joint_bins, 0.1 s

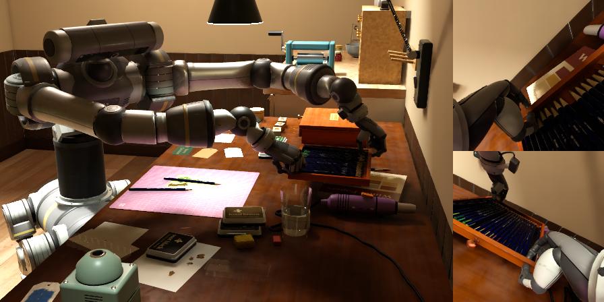R joints 130 -19 -84 49 71 -44 35, 767 336 66, -10 32 -94, 76 64 13, 2, tips 14 26 91, 16 44 92, 6 37 53, -9 36 47, -18 36 43. L joints 143 70 -98 66 70 -63 45, 780 602 68, -5 -4 -100, -73 -68 7, 1, tips 14 -28 90, 16 -46 92, 5 -37 53, -9 -35 47, -18 -36 42. Torso joints 40. Camera 1783 -490 545, -81 50 -30, 53 85 -1

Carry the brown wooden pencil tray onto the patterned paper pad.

127 128 128 128 127 129 128 0 128 128 128 128 128 128 128 128 128 128 128 128 128 128 128 127 128 128 128 128 129 129 0 128 128 128 128 128 128 128 128 128 128 128 128 128 128 128 128
